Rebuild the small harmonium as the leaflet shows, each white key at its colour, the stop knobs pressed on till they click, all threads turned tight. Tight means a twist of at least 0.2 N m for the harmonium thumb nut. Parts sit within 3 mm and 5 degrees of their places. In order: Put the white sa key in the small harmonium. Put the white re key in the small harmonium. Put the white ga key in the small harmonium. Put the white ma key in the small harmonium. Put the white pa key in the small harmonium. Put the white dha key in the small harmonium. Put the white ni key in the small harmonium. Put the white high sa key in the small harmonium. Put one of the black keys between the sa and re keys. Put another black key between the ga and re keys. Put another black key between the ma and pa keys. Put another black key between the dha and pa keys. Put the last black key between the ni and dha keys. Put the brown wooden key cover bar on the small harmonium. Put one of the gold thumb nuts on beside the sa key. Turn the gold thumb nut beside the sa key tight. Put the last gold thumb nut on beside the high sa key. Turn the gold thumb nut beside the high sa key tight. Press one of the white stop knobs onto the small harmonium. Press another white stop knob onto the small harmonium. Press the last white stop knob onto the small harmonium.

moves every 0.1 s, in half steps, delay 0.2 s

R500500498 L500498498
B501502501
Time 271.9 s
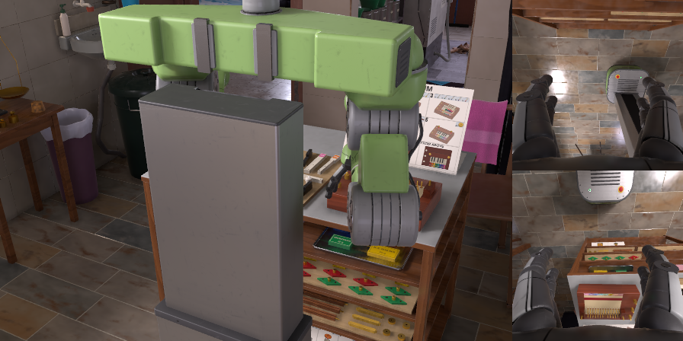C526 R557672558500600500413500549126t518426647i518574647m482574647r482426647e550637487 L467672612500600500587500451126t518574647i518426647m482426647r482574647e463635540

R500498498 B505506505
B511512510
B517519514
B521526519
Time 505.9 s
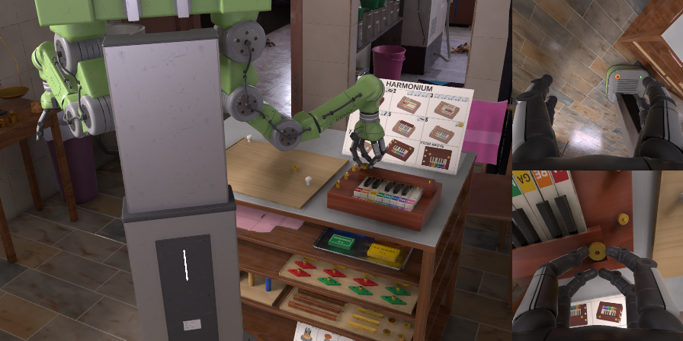C526 R584701665505600504435500576021t518482647i518518647m482509644r482491644e513657633 L338671678500600500599500516126t518574647i518426647m482426647r482574647e378636619

R500500482499616498500m500503501r500497501
R498498481499616498500t501506498i499490497m500497499r500502499
R494500483500618500500t501507498i499489497r500504498
R490500485500616500500
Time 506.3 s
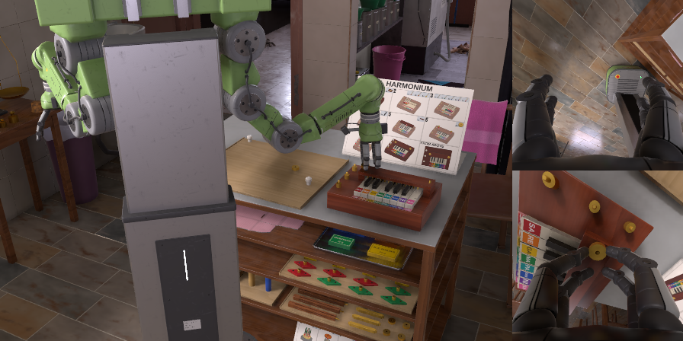C526 R585701662507600499516500599022t518481647i518519647m482514646r482486646e513659633 L338671678500600500599500516126t518574647i518426647m482426647r482574647e378636619

R487500486500616500500t500506498i499490497
R485500487500618500500i499491497
R484500490500618500500i499491497m500501500r500499500
R484500494500612500500t500505499i499492498r500498501
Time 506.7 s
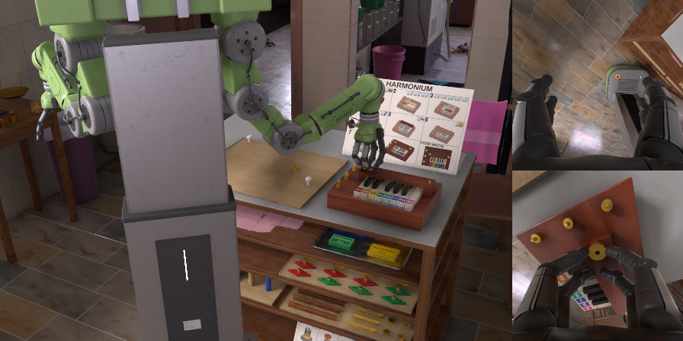C526 R583701659504600494586500552021t519482646i518519647m482511644r482490644e513660633 L338671678500600500599500516126t518574647i518426647m482426647r482574647e378636619

R486500498500592500500i499492498
R490500498500566500500t500505498
R495500498500536500500t500505498m500501500
Ri499493498m500502501
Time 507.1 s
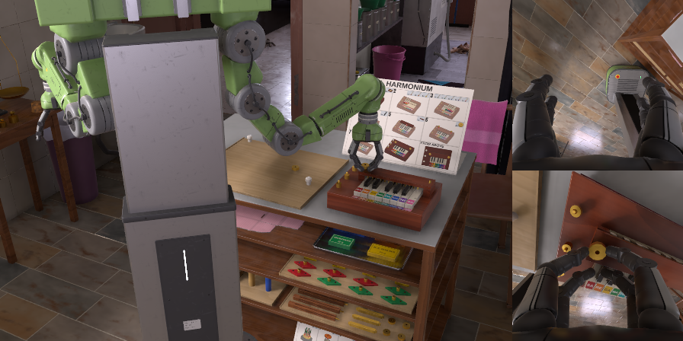C526 R580701658499600493598500480021t519481647i518519647m482512644r482488645e513661633 L338672678500600500599500516126t518574647i518426647m482426647r482574647e378636619

Ri499493498m500501501
Rt500506498i499492497m500499500r500501500
R499500498500496500500t500505499i499493498
R501498497500476500500t500502500i500498500m500499500
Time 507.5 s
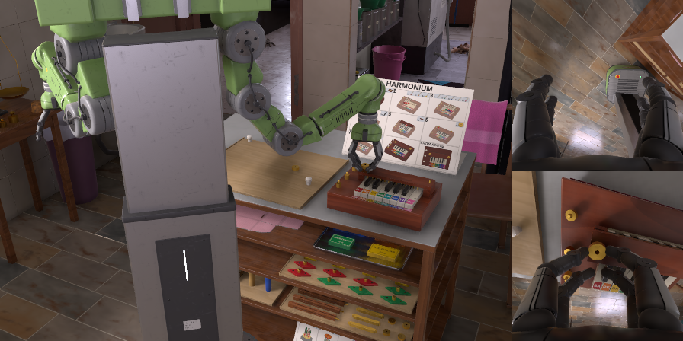C526 R579701658498600493595500470021t519481647i518518647m482513645r482488645e513661633 L338672678500600500599500516126t518574647i518426647m482426647r482574647e378636619

R505498497500450500500t500499500i500501500m500501500r500499500
R510498498500420500500t500498500i500501500m500503500r500498500
R513496500500396500500t500497500i500502500m500504500r500497500
R514496502500384500500t500497500i500502500m500504500r500496500
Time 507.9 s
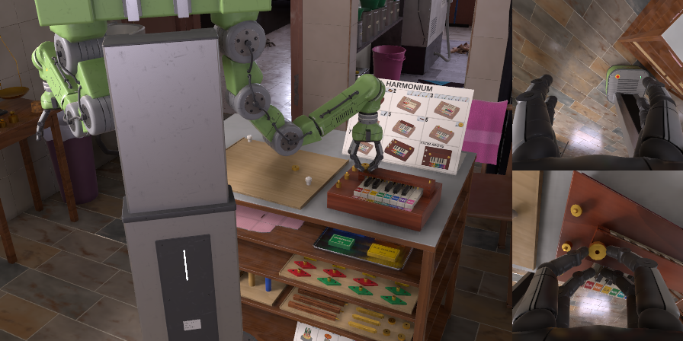C526 R580701658499600493599500488022t519481647i518519647m482512645r482489645e513661633 L338671678500600500599500516126t518574647i518426647m482426647r482574647e378636619

R513498505500384500500t500496500i500504500m500507501r500493501
R511498510500384500500t500498499i500503499m500507501r500492501
R508498512500382500500m500506501r500493501
R506498513502382499500m500504501r500495501
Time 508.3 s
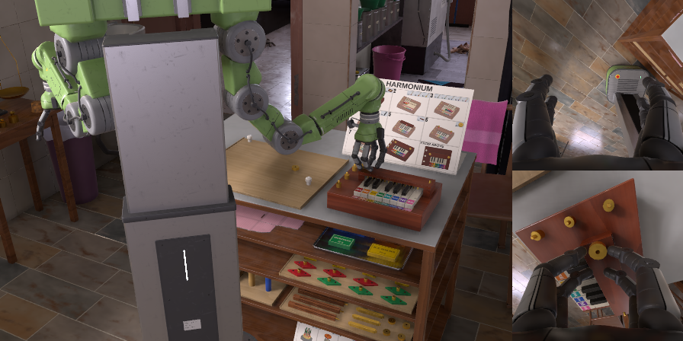C526 R584701659505600495570500571031t519476647i518523647m482518645r482483645e513660633 L338671678500600500599500516126t518574647i518426647m482426647r482574647e378636619

R502498514502384499500m500503501r500497501
R498498514500384500500r500498501
R495498513500382500500
R493498512500384500500
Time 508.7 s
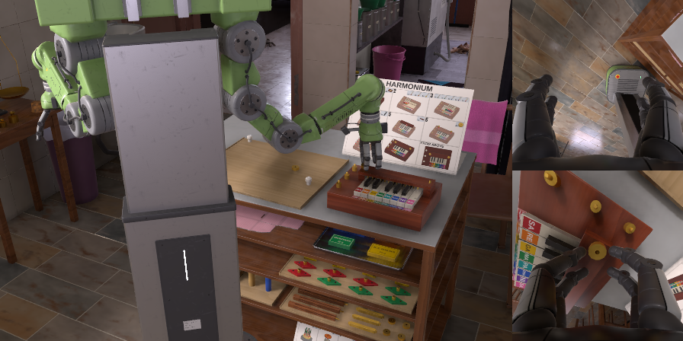C526 R585700663507600501491500600032t519476646i518524646m482523646r482477646e513659633 L338671678500600500599500516126t518574647i518426647m482426647r482574647e378636619

R489498510502384499500
R486500507502382499500t500500501
R485500505500382500500
R481498502500384500500
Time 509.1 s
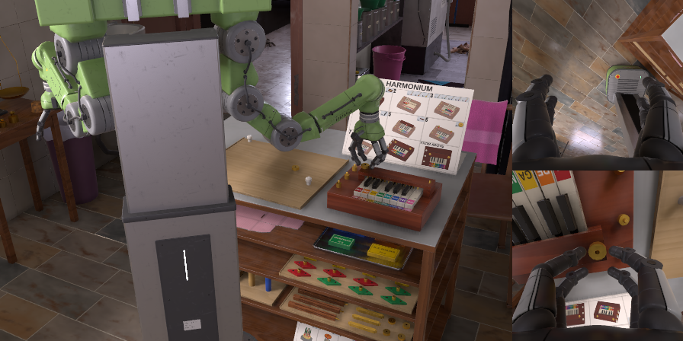C526 R583701666504600506418500558032t519476646i518524646m482524646r482476647e513658633 L338671678500600500599500516126t518574647i518426647m482426647r482574647e378636619

R482498500500384500500
R484498494500382500500
R485498492500382500500
R485500487500384500500
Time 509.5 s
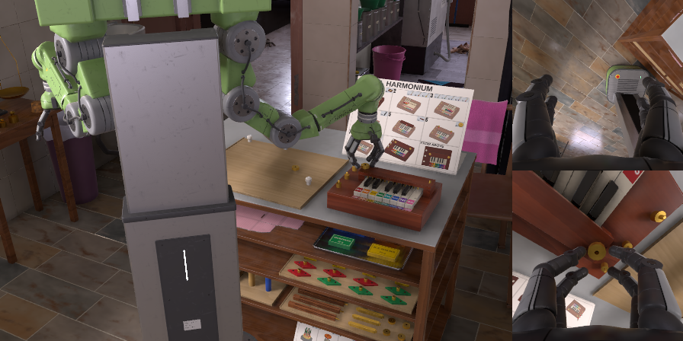C526 R580701667498600506403500475032t519476647i518524646m482524646r482476647e512655632 L338671678500600500599500516126t518574647i518426647m482426647r482574647e378636619

R487500486500388500500
R491500486500406500500
R495500489500432500500
R497500495500464500500
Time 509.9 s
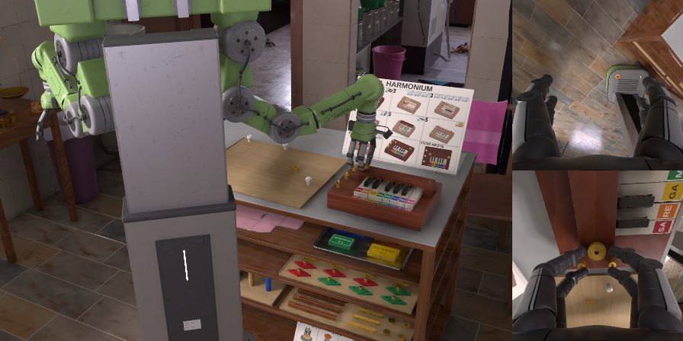C526 R577701664494600503454500411032t519476647i518524646m482524646r482476647e511651632 L338671678500600500599500516126t518574647i518426647m482426647r482574647e378636619

R498500496500488500500
hold
hold
Rt500504500i500498500m500497500r500503500
